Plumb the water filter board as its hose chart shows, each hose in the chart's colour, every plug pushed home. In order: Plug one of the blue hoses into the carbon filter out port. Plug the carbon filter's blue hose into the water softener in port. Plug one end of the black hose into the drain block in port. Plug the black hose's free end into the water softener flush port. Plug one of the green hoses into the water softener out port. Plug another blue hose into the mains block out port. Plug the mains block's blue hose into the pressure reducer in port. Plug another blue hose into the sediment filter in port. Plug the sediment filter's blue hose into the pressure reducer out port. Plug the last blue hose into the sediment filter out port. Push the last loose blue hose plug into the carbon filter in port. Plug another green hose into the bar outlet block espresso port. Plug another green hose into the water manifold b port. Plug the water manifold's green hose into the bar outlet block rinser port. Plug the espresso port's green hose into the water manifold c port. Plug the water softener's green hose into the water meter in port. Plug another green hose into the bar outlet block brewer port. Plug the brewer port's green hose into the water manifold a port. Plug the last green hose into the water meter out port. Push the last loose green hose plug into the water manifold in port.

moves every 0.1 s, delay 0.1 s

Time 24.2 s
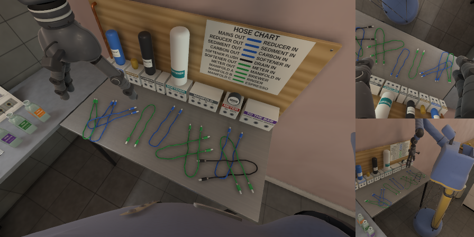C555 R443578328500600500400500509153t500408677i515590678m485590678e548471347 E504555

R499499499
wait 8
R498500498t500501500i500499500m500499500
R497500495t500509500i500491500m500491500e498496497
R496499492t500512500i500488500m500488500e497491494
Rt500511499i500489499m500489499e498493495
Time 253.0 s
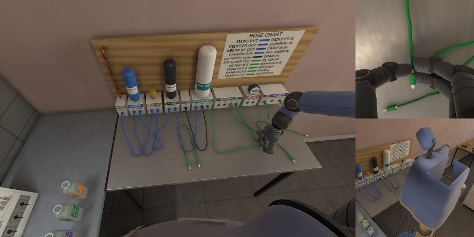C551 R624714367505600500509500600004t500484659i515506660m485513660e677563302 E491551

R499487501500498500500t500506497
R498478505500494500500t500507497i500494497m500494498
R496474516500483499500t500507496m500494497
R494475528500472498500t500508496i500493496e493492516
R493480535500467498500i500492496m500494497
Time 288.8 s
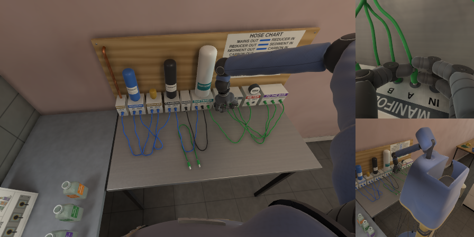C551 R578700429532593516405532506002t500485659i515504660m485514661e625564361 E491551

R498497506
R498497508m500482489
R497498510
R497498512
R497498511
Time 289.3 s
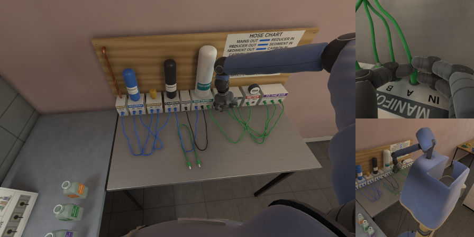C551 R577700431532593516405532505002t500485659i515504660m485514661e624564362 E491551

R497498511
R497498510
R498498504
R498498499
R498498498
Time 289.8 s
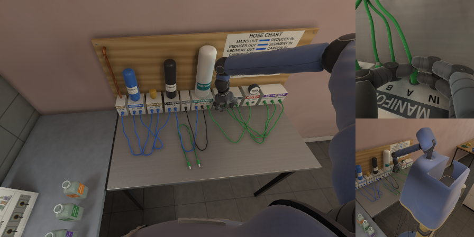C551 R578700432532593517405531504001t500485659i515504660m485514661e624564362 E491551

R498497498500502499500
R498497499
hold
hold
Rt500514490i500492493m500487492
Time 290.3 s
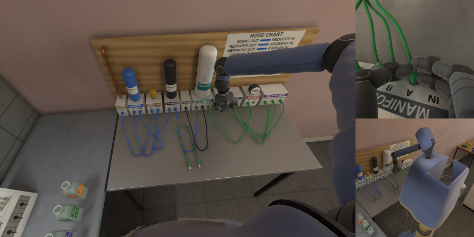C551 R578700430532593517405532505001t500485659i515504660m485514661e625564361 E491551

Rt500503497i500506498m500498497
Rt500494500i500515500m500505499
Rt500493500i500516500m500506499
Rt500493501i500512501m500506500
Rt500497500i500505500m500506500
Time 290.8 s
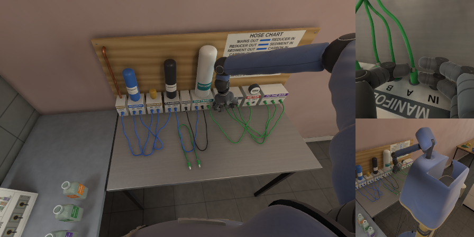C551 R577700430533593516405532506016t500480659i515518660m485518660e624564361 E491551

Ri500501500
R498497498t500498500i500502500m500506500
R496488494m500506500e499494501
R492479489500499500500i500502500e500480502
R486476479499490501500m500501500e507473498
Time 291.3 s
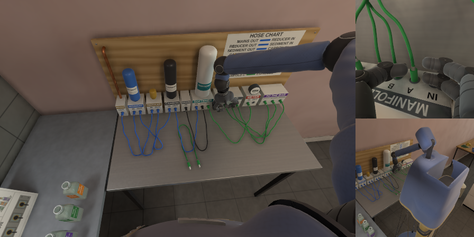C551 R576696428532593517405532505026t500476659i515522660m485526660e624560361 E491551

R481480472499479502500m500498500e515478491
R479488468498470502500e527492484
R478496467497464503500e530505478
R478500467497462503500e530505477
R477500469497461503500
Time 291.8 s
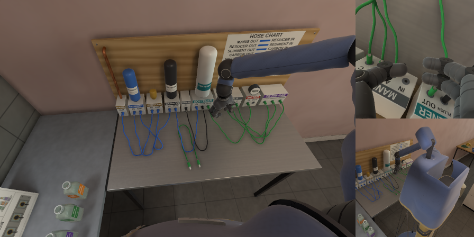C551 R566692414518595526413528459025t500476659i515523660m485524659e634556356 E491551

R476501468496461502500
R475499469496461502500
R475499469496461501500e516497488
R476499469496461501500
R476500469496461500500
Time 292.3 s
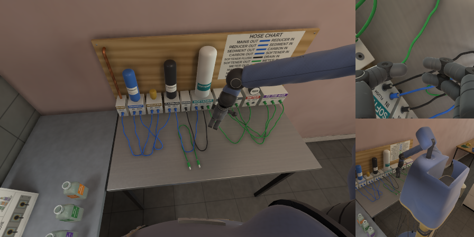C551 R552692398497597525463522410025t500476659i515523660m485524659e644554348 E491551

R476500469496461500500
R476500469496462499500e497496504
R475500469496462498500
R475499470496461498500
R475499469496461497500e482495516
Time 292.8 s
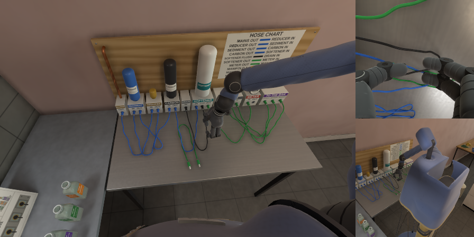C551 R538691381486598511533515407025t500476659i515523660m485524659e642552349 E491551

R475500469497462497500
R474500469498462496500
R475500469498462496500e466496524
R474499469499461496500e461494525
R474500469499462496500
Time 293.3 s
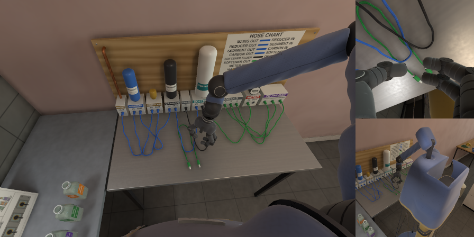C551 R525692365489599497587508452025t500476659i515523660m485524659e628550360 E491551

R474501468500462496500
R475503468501462496500
R476507470501464496500
R481519476501472497500e463518515
R487530483501481498500
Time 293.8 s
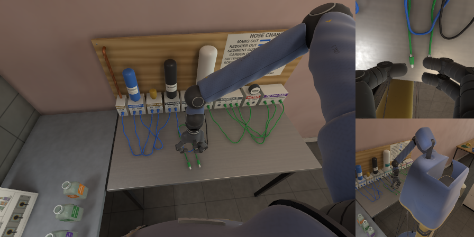C551 R513695349500600495598501520025t500476659i515523660m485524659e603549373 E491551

R494532490500490499500
R497527497e500530498
R499515499e508522496
hold
R499499498
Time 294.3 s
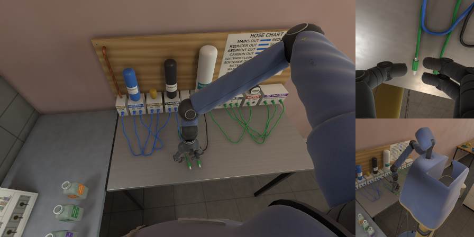C551 R511708346502600495595500532025t500476659i515523660m485524659e595563375 E491551

hold
R499499499
hold
R499504499
R498514499500501500500
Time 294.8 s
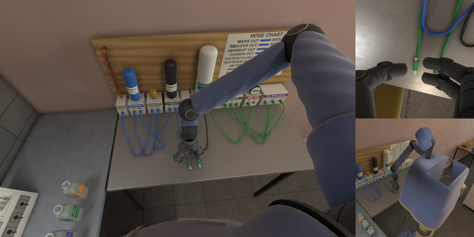C551 R511709346502600495595500532025t500476659i515523660m485524659e595563375 E491551

R497520498
R497520499501501500500
R498517499
R498514498
R499509498t500505500i500495500m500496501
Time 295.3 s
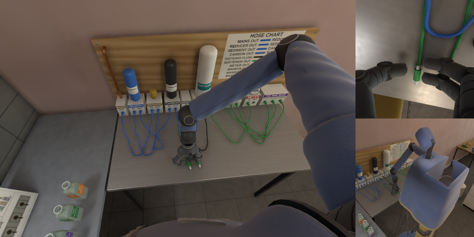C551 R510719346502600495595500531025t500476659i515523660m485524659e593571375 E491551

R499504499
R499501500i500495500m500495500
Rt500503500i500495500m500495500
Rt500503500i500495500m500495500
Rt500503500i500495500m500495500
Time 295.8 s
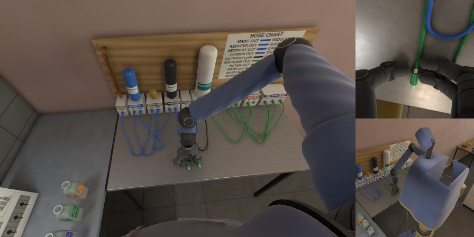C551 R510721346502600495595500531014t500481659i515516660m485518660e593573375 E491551

Rt500504500i500495500m500495500
Rt500504500i500495500m500495500
Rt500499500i500495500m500500499
Rt500498499i500495500m500500499
Ri500494499
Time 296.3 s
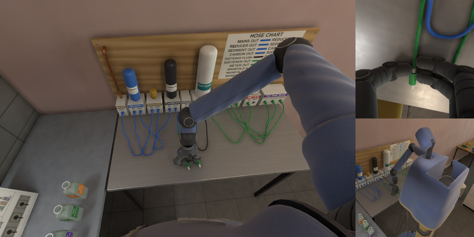C551 R510721346502600495595500531007t500483660i515510661m485514660e593573375 E491551

Ri500494499
Ri500494500
Rt500505498i500498498m500497499
Rt500508497i500497497m500495498
R499498498t500511495i500495496m500492497
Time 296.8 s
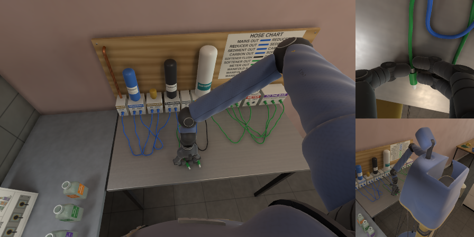C551 R510721346502600495595500531005t500482659i515506660m485514660e593573375 E491551

R499496499
R499493499t500509495i500493496
R500487499t500510495m500492496
R500479498
R499480498i500492496e504485501
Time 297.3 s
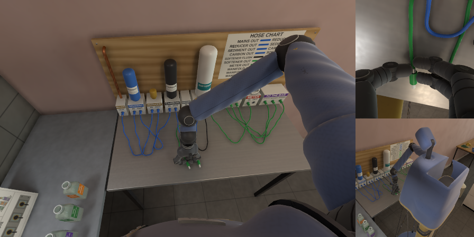C551 R510717346502600495595500531003t500485658i515506660m485513660e594571375 E491551

R499489499m500491496e502490501
hold
hold
hold
Rt500510494
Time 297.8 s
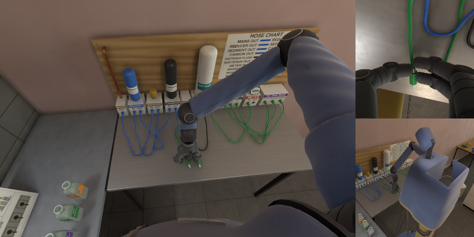C551 R510714346502600495595500531002t500485659i515506660m485513660e594567375 E491551

hold
R499500498
hold
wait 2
R502486500500502500500t500515491i500488493m500487493
R507473501500506500500t500520487i500484490m500483491
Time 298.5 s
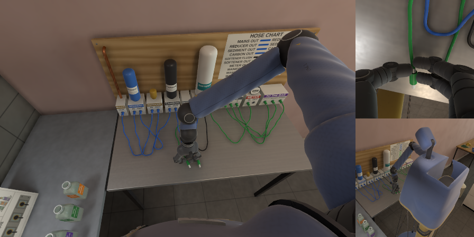C551 R510713346502600495595500530002t500485659i515506660m485513660e594567375 E491551

R522463504500515500500
R537458508501525500500t500520487i500484490m500483491
R547458511501532500500e565469472
R552462512500535500500e569471466
R553463512500537500500e569475459
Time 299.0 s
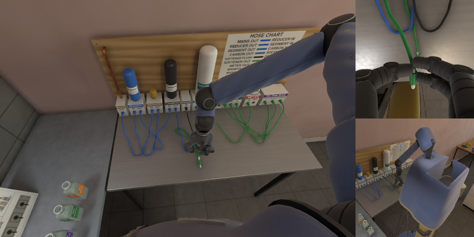C551 R527693350499600496599500490000t500486659i515505660m485512660e616554367 E491551

R553463512500538499500e565477455
R553463513501537499500e561480451
R553464513501537499500e557482448
R554463512500537498500
R553463512500537498500
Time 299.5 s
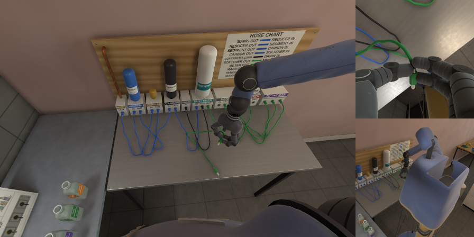C551 R556674357497600499569501427000t500486659i515504660m485512660e650542341 E491551

R553463513500537498500
R554463514500538499500e537495446
R553466514500538499500
R552469515500538500500
R551475520499539501500
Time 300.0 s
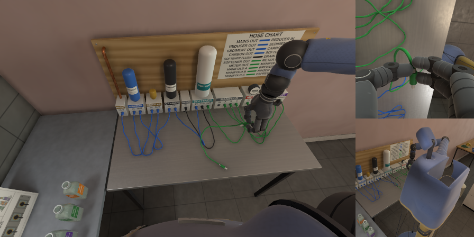C551 R585655365497600500505500400000t500486659i515504660m485512660e672538312 E491551

R549484525498539502500
R545496530496538502500e507504484
R540507535494537502500e501501499
R534520541493536503500e494502514
R528532544494534504500e491504521
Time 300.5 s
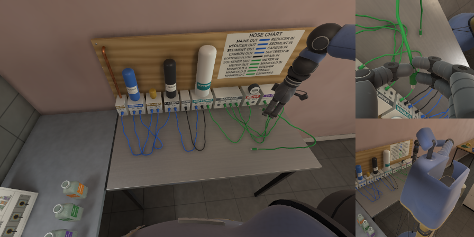C551 R610652381490599496438491422000t500486659i515504660m485512660e679541298 E491551

R523541544496531506500e489508522
R518545542498527507500e490513521
R515546541499525508500e490515522
R513547541501524509500
R511548540502523508500
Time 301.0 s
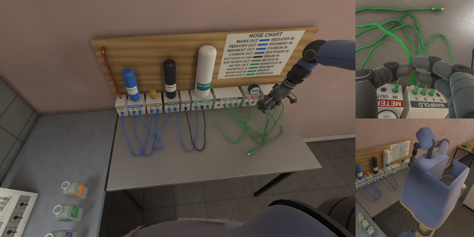C551 R622676404475597497409475467000t500486659i515504660m485512660e673545310 E491551

R510545539503521507500
R506536534503515506500
R502528528503508503500
R498520524503504501500
R495515520e484512523
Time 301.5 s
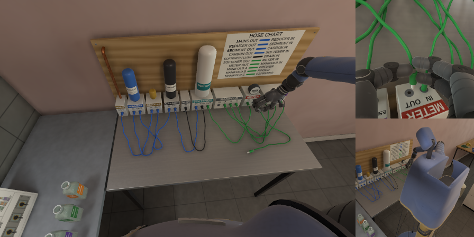C551 R627696423465593507406466493000t500486659i515504660m485512660e666556321 E491551

R495508510e488505516
R496502503e494504508
hold
R499498498
hold
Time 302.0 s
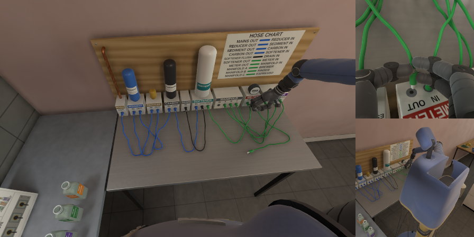C551 R626700427465593508406466493000t500486659i515505661m485512660e663558326 E491551

hold
hold
R498497500
hold
hold
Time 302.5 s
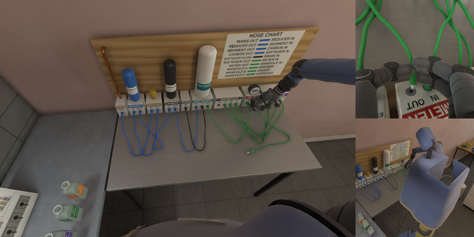C551 R626700428465593509406466493000t500486659i515505661m485513660e663558325 E491551

hold
R500499501499501498500
R501499504498502497500
R500498505
R499498503
R499498502500500499500
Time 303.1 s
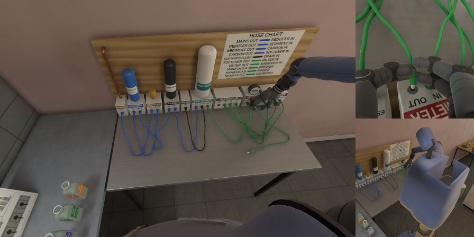C551 R626700429468594507405468495000t500486659i515505661m485513660e661558328 E491551

R499498503
R499498504
R498498505
hold
hold
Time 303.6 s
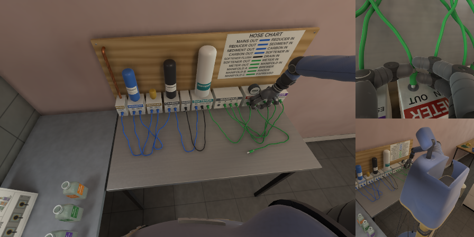C551 R626700432468595507405469495000t500486659i515505661m485513660e659558330 E491551

hold
R499497503
R498496505
R498496507
R498497506
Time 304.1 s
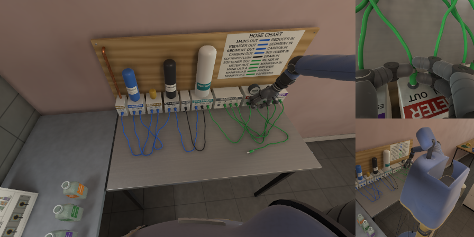C551 R626700433469595507405469495000t500486659i515505661m485513660e659558331 E491551

R498496508
R497496510
R497497512
R497497513
hold
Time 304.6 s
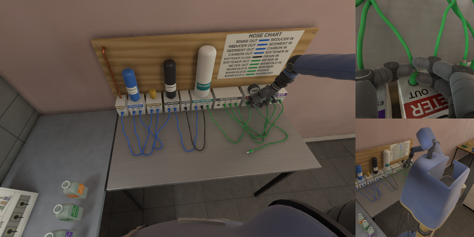C551 R626700435469595507405469495000t500486659i515505661m485513660e657559334 E491551

hold
R498496503
R499496497
R499497497
hold
